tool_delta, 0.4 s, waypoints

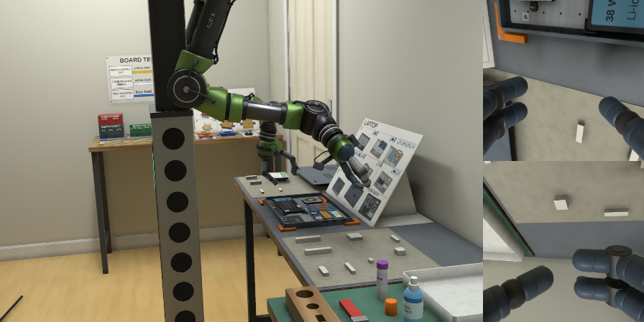R 306 356 1324, 53 82 -20, -1 24 97, 13, tips 0 -16 129, 12 15 131, -12 15 130. L 133 447 1856, 43 90 9, -89 44 -11, 58, tips 0 38 146, 12 -37 147, -12 -37 147. Base. Camera 1327, -1 20 98, 100 4 0

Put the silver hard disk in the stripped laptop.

R500499500t500500500i500500500m500500500 L319483518478492508501t500501500i500500500m500500500 B500500500
